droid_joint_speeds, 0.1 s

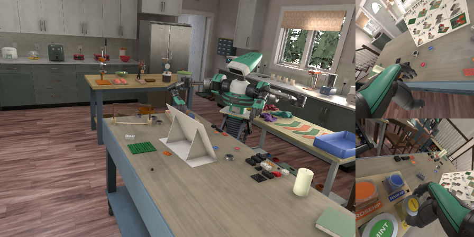R joints 85 67 -80 83 121 -78 -68, 492 -312 98, 0 0 -100, 16 99 0, 56, tips 15 11 125, 24 82 126, 6 82 125, -10 40 66, -22 39 59. L joints 94 79 -73 126 74 -79 47, 441 272 193, -1 0 -100, -100 0 1, 65, tips 15 -7 124, 24 -86 126, 6 -87 125, -10 -41 66, -21 -39 60. Torso joints 328. Base. Camera 2204 704 770, -80 -49 -34, -54 84 8

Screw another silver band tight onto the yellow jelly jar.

[-0.01, 0.06, 0.00, 0.08, -0.03, 0.10, 0.15, 0.44, 0.002, -0.032, 0.000, 0.001, 0.016, 0.001, 0.000, 0.000, 0.000, 0.000, 0.000, 0.000, 0.000, 0.000, 0.000, 0.00, 0.00, 0.00, 0.00, 0.00, 0.00, 0.00, 0.32, 0.000, 0.000, 0.000, 0.000, 0.000, 0.000, 0.000, 0.000, 0.000, 0.000, 0.000, 0.000, 0.000, 0.000, 0.000, 0.000, 0.000, 0.000, 0.00]
